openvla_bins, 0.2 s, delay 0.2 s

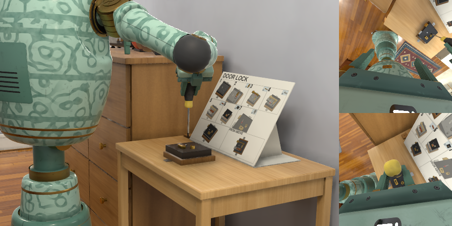R 65 -72 1603, -15 62 77, 98 -3 22, 33. L -195 -215 1736, 7 100 -1, 76 -6 -65, 110. Base. Camera 1237, 1 -98 -18

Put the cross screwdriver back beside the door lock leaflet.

153 133 106 117 113 121 0 128 128 128 128 128 128 255 128 128 128
